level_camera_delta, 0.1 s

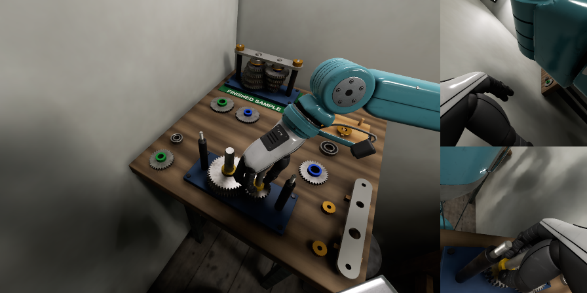R 78 364 213, 0 100 0, -95 0 -31, 17, tips 15 29 124, 24 61 125, 6 62 125. L -360 227 -130, 10 88 47, -20 48 -85, 96, tips 15 12 123, 21 -106 124, 4 -106 125. Base. Head -16 50. Camera 433, 0 76 65, 100 0 0

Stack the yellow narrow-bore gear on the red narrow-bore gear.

R500499500500500500501t500499500i500501500m500501500 L500500500 B500500500
